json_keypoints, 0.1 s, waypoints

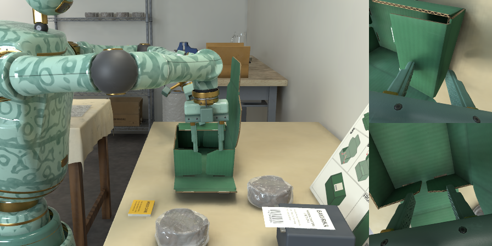R 588 -134 88, 6 2 -100, 100 -1 6, 55. L 578 103 91, 30 -40 -86, 13 91 -38, 54. Base. Camera 555 -1177 418, -3 97 -25, 100 3 0
{"right": {"points": [581.8, -136.2, 207.4, 551.0, -133.4, 85.6, 626.0, -134.3, 89.7]}, "left": {"points": [542.4, 151.4, 194.5, 583.2, 137.0, 76.6, 573.7, 68.9, 105.1]}, "base": [0.0, 0.0, 0.000]}

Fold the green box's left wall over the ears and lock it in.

{"right": {"points": [582.5, -138.0, 195.1, 550.2, -135.8, 73.4, 626.5, -136.5, 77.1]}, "left": {"points": [540.2, 127.7, 191.5, 581.3, 132.2, 72.8, 575.2, 60.3, 91.4]}, "base": [0.0, 0.1, 0.000]}
